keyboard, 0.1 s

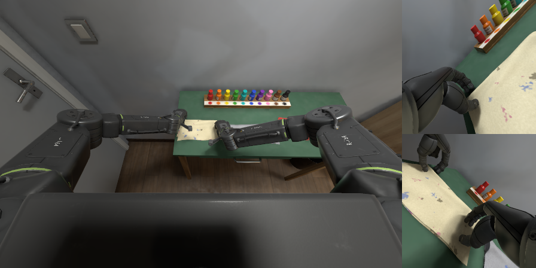R 89 676 375, -2 98 18, -13 -18 98, 27, tips 12 20 104, 20 59 106, 5 60 106, -8 34 55, -18 33 50. L -95 677 444, 3 98 17, -15 17 -97, 24, tips 14 -23 104, 20 -59 105, 6 -59 105, -8 -34 55, -18 -33 50. Base. Head 0 62. Camera 1492, 0 88 47, 100 0 0

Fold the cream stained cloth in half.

R> a1 s1 z6 L> w2 z6 thumb 0 2 0
